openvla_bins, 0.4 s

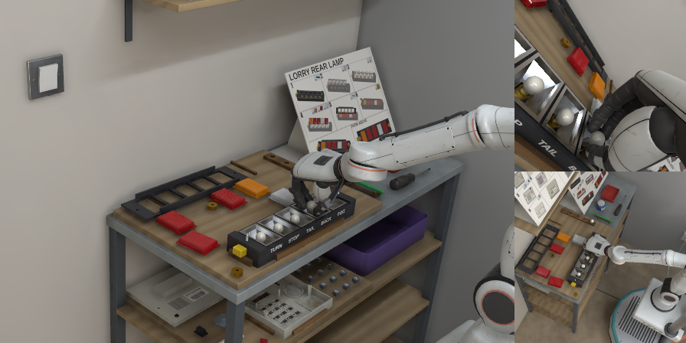R 133 81 1874, 3 63 78, -71 -53 46, 15, tips 21 48 176, 34 84 178, 9 85 178, -14 58 86, -31 57 78. Camera 969, 7 -89 -45

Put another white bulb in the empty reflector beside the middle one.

128 130 130 128 128 128 0 128 128 128 128 128 128 128 128 128 128 128 128 128 128 128
